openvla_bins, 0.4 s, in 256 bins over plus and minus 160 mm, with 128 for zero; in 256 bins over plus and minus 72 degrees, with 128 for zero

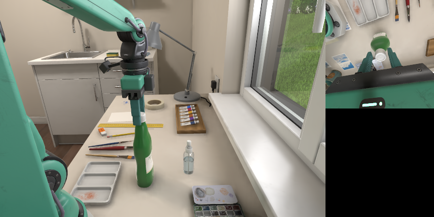R -64 21 573, 4 92 39, 10 -39 91, 43. Camera 461, -4 -92 -39

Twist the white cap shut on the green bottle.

129 109 121 128 129 128 101
